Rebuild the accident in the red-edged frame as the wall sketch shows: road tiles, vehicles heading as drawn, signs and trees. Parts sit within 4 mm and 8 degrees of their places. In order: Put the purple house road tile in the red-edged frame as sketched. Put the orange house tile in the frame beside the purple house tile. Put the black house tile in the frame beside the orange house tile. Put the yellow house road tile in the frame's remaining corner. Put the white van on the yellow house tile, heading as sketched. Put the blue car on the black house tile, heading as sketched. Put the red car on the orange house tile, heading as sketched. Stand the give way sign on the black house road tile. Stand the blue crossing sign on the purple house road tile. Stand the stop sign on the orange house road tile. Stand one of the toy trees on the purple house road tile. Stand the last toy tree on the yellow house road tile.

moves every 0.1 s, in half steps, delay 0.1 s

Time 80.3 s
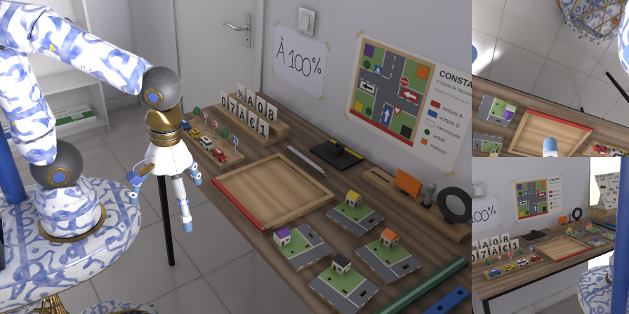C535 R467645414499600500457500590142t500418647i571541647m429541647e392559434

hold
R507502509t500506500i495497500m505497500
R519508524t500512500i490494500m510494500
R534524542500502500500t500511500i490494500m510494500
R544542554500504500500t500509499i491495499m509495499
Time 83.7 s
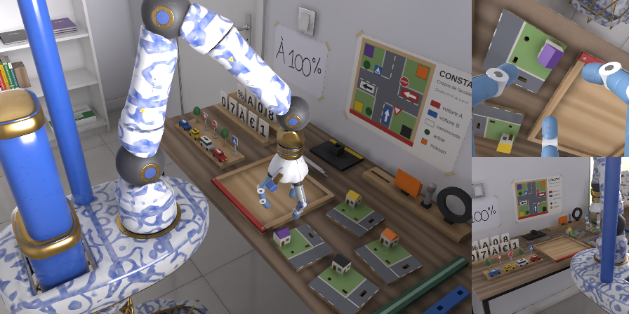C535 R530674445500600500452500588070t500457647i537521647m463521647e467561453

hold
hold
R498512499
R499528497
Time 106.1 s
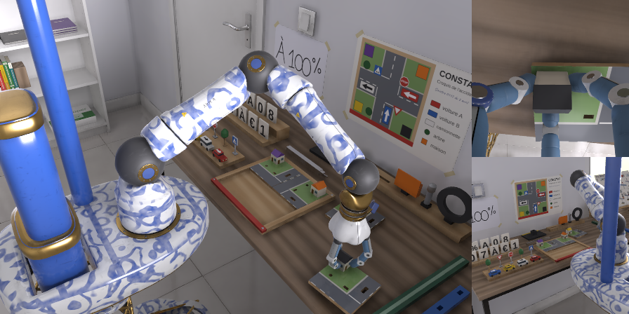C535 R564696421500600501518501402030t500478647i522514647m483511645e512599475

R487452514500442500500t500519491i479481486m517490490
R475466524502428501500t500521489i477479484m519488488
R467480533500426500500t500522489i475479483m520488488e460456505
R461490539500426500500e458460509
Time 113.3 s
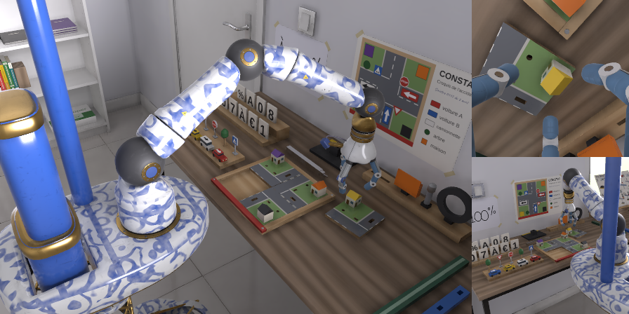C535 R585688481499600500576501564069t500457647i537521647m463521647e508600484

R513514502
hold
hold
hold
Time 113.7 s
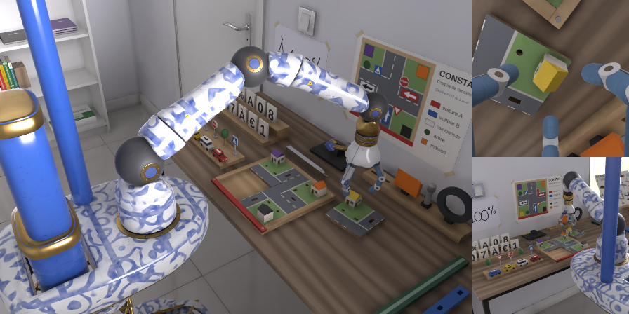C535 R586690482500600500578500563069t500457647i537521647m463521647e509601484

R500518500t500506500i495497500m504497500
R500536500t500511500i491494500m509494500
R500544500t500513500i489494500m511494500
R500542500t500513500i489494500m511494500
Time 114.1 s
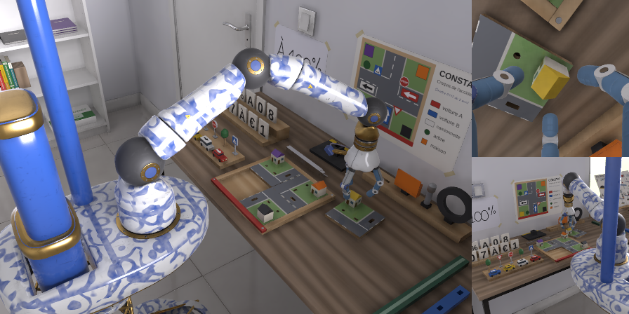C535 R586696482500600500578500563051t500467647i530517647m470517647e510604485

R500532500t500513500i489494500m511494500
R500522500t500513500i489493500m511494500
R500510500i489493500m511494500
R500504500t500504498i493497497m507497497
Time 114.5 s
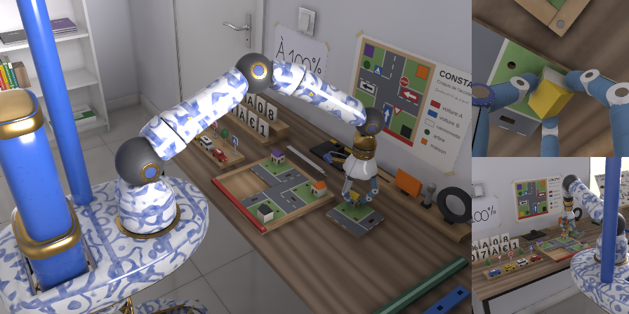C535 R586701482500600500578500563031t500479648i522511649m478512648e511606485

Rt500511493i482492490m517492490
Rt500519489i473487482m526487483
Rt500520489i471486482m528486483
R500496500i472487483
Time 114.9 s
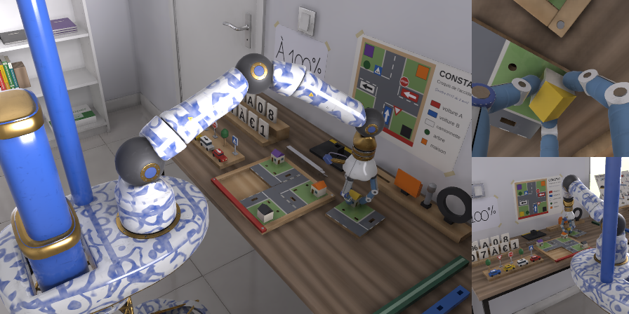C535 R586702482500600500578500563028t500481646i521510647m479511646e511606485

R500492500t500518491
R500486500i472488483
R500484500m528488483
hold
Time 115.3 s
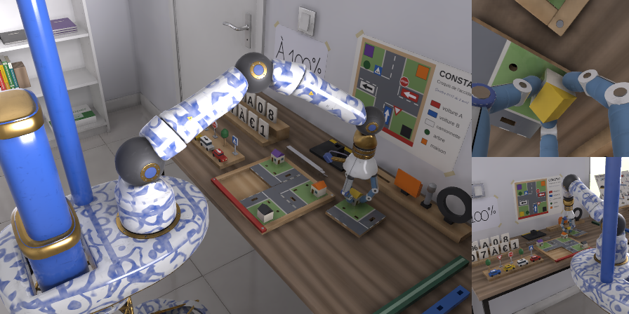C535 R586699482500600500578500563027t500482645i520511646m478510646e511605485

hold
hold
R498478499500498500500
R493454501500490500500t500517491i472488483m529489483
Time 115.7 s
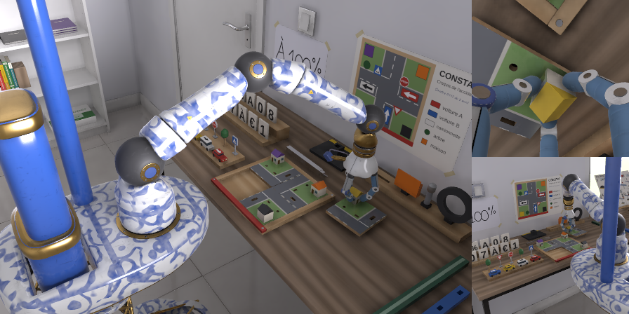C535 R586698482500600500578500563027t500482645i520511646m479510646e511604485

R465438508500476500500
R437438516500464500500e442430510
R414448523500458500500
R404464525500458500500t500516492i471489483m529490483
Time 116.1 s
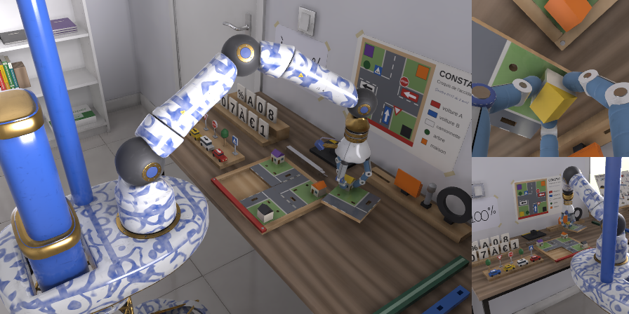C535 R575686485501600501561499579027t500482645i520511646m479511646e500590485

R399476527501458503500
R399482527501456503500
R397486526499456502500
R397490526499456502500
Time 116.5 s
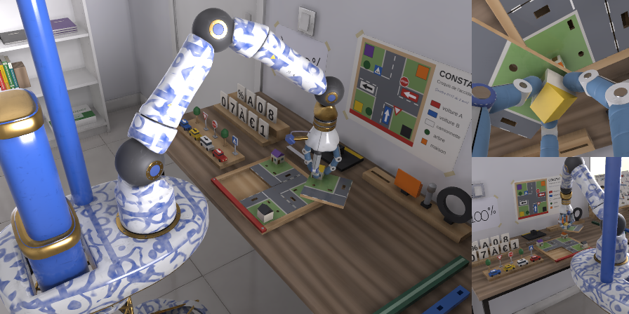C535 R554682490500600502534498594027t500482645i520511646m479511646e484577483

R396494528501456503500
R398496529501456503500
R396500528501458503500
R397502526501458503500t500515493i471490483m530490483
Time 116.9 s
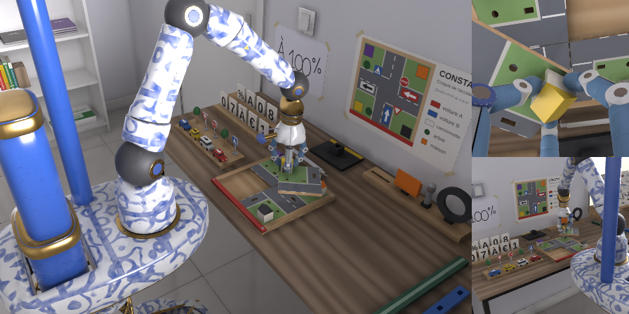C535 R532681496499600503503497600027t500482645i520511646m479511646e471568477

R399506527501456503500
R400510528499456502500e454482480
R400516528499458502500e460486486
R399522527501458503500e468490489
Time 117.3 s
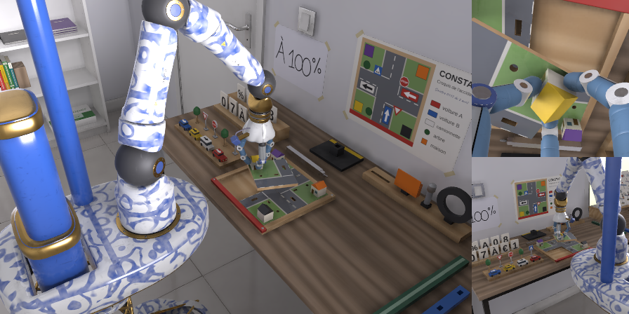C535 R511684502498600502472497596027t500483645i521511646m479511646e462564472

R409532523501460503500
R422540520501464503500t500513493m530491483
R451542514502472501500
R478538505502484501500
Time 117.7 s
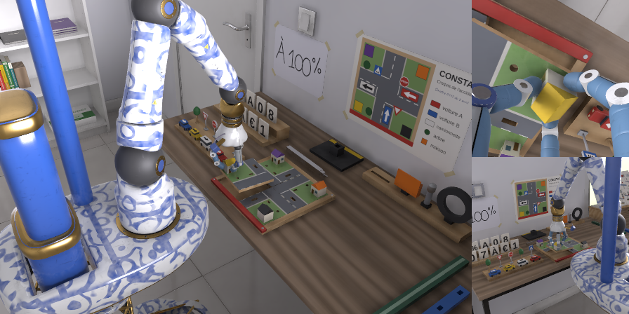C535 R495691506496600502448496585027t500483645i521511646m479512646e459564474

R493524501
R500506500500498500500
Rt500512494i470490482
R500498500
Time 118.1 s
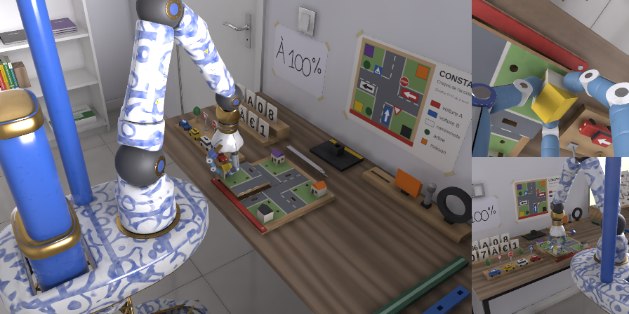C535 R494694506496600502445496584027t500483645i521512646m479512646e460565476

R500500500
R501502498501502503500
R504504495502506505500
R504508497500504504500
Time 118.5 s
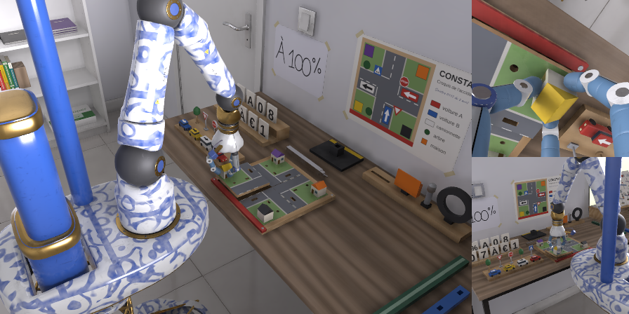C535 R494695506494600503447494585027t500483645i521512646m479512646e461565476

R501510498t500511495i469491483
R503506499
R508502497
R511502496
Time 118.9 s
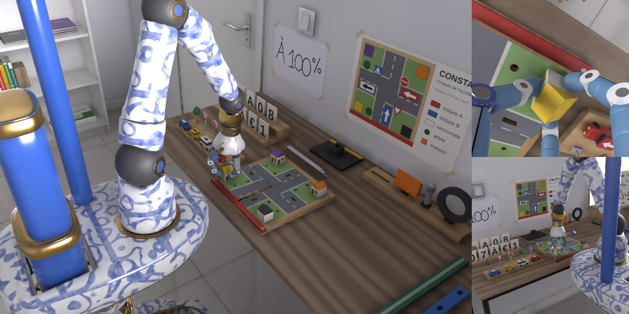C535 R495696506493600503447494585027t500483645i521512646m479512646e463566477

R505506498499500497500
R502508501500500496500
R497510501499500493500
R496510500
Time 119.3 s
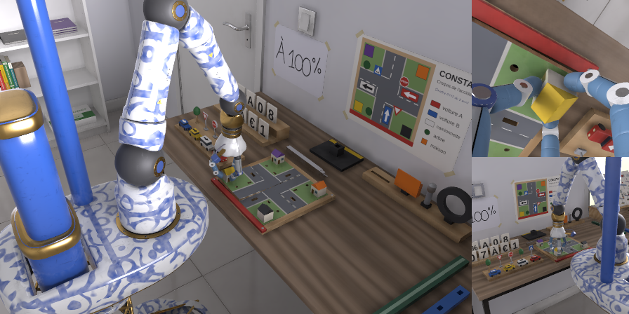C535 R496698506496600502447496585027t500483645i521512646m479512646e463566479

R496510500498500495500
R496508500498500495500t500510496i469492483m531491483
R497504501500500496500
hold
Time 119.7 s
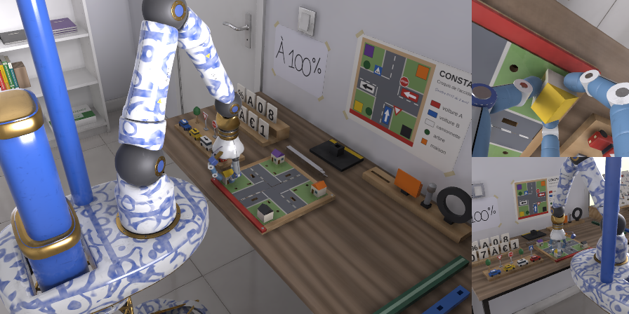C535 R495700506500600501447499585027t500483645i521512646m479512646e462567480

R500500500m531491482
hold
Rt500507497i477490489m524493488
R500502500t500502499i491498497m509498497
Rt500499500i500501500m499500500
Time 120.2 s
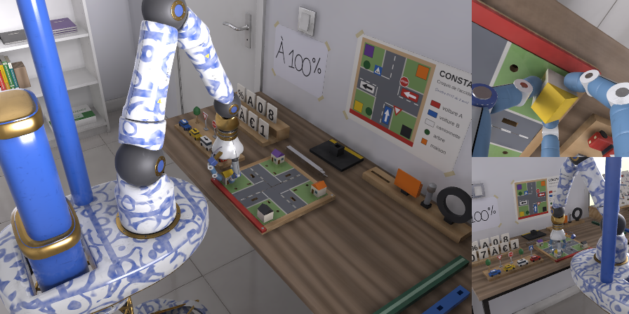C535 R495700506500600502447498585028t500482646i521512646m479512646e462567480

R500502500t500499500i501501500m499501500
Rt500498500i501501500m499501500
Rt500498500i501501500m499501500
Rt500493500i504503500m496503500
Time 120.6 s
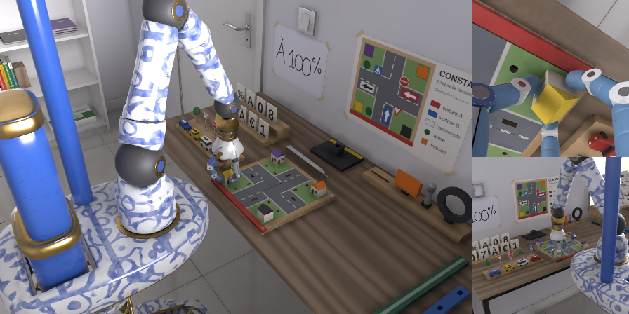C535 R495700506500600502447498585033t500480646i524513647m477513647e462567481

Rt500489501i507505500m492505500
Ri506504500m494504500
Rt500494501i502501500m498501500
Rt500497500
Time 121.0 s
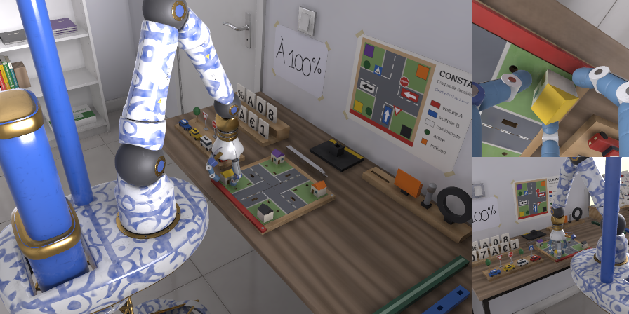C535 R495700506500600502447498585050t500469647i529517647m471517647e462567481

R500484500t500493500i503502500m497502500
R500460500
R495438511500496500500
R490426531500488500500
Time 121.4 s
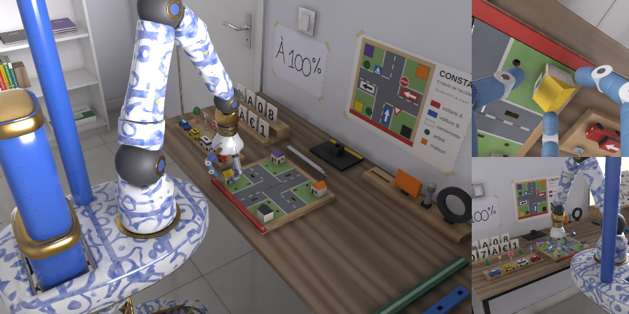C535 R495693507500600502446498584058t500463647i532518647m468519647e459564475

R481438559498480499500
R472464586498472499500
R465486605497468501500
R464496609499468502500e489524561
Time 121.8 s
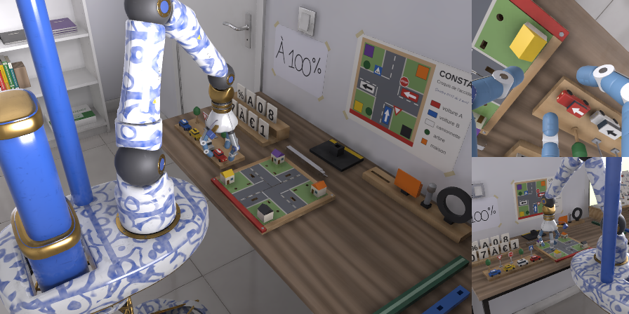C535 R490684523500600500432500573059t500462647i532519647m468519647e455564477

R464500609500468500500
R464504609503468499500
R465510605502470501500
R468516595502470501500
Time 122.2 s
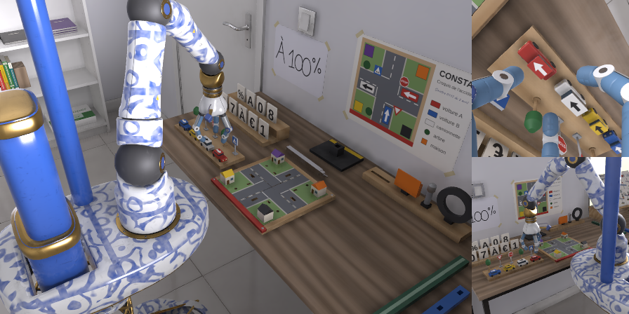C535 R482685545500600499417500556059t500462647i532519647m468519647e453571490

R476522573502476501500
R486528544503486499500
R496522518503494499500
R499510506
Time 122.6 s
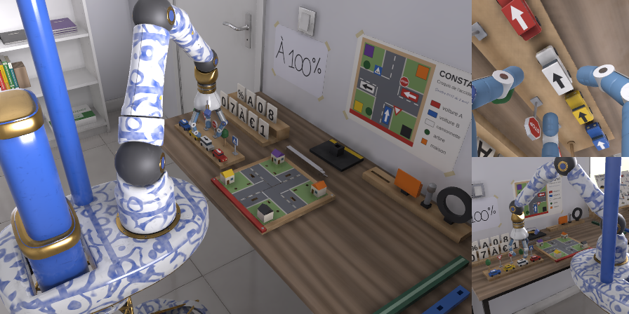C535 R479690556500600500411500545059t500462647i532519647m468519647e453576498

hold
R500500500500500500500
hold
Rt500501500i499499500m501499500
